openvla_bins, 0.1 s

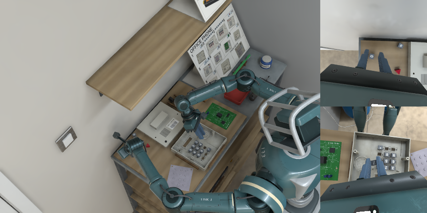R 199 136 1781, 48 73 49, -35 67 -65, 17. L -166 207 1782, -27 19 94, 74 -58 33, 29. Base. Camera 1639, -8 -56 -82

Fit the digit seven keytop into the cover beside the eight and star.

132 136 126 135 148 133 27 128 128 128 128 128 128 67 128 128 128
